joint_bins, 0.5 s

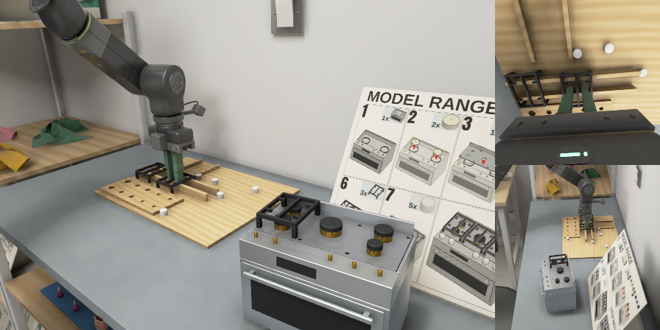R joints -1 59 70 0 51 12, 654 -50 40, 0 0 -100, -18 -98 0, 16. Torso joints 482. Base. Camera 5 -650 393, 80 49 -36, 51 -86 -4

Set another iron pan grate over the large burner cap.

128 127 128 128 129 128 1 128 128 128 128
